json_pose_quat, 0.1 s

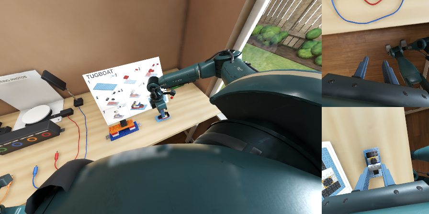R 390 -285 828, -16 -10 -98, -96 25 13, 31. L 295 299 869, 0 -2 -100, -52 -85 2, 38. Base. Head -38 51. Camera 90 -47 1352, 50 -39 -77, -61 -79 0
{"right": {"position": [0.390, -0.285, 0.828], "rotation": [0.096, 0.613, -0.784, -0.010], "gripper": 0.031}, "left": {"position": [0.295, 0.299, 0.869], "rotation": [0.008, 0.963, -0.271, 0.000], "gripper": 0.038}, "base": [0.000, 0.000, 0.000], "head": [-0.658, 0.882]}

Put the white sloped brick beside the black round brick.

{"right": {"position": [0.389, -0.286, 0.823], "rotation": [0.072, 0.614, -0.786, -0.007], "gripper": 0.000}}
